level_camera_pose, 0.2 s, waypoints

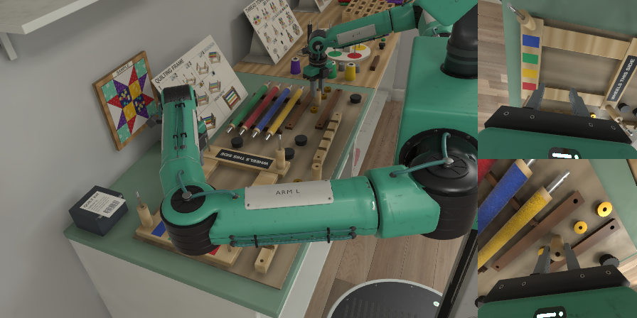R 231 789 1404, 0 100 1, 83 0 56, 28. L -191 664 829, 0 100 0, 45 0 89, 50. Base. Camera 1677, -6 61 79, 99 10 0
R558697601500600501583500556028 L452666457500600500545500589050 B500500500

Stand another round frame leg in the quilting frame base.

R558694601500600501583500556018
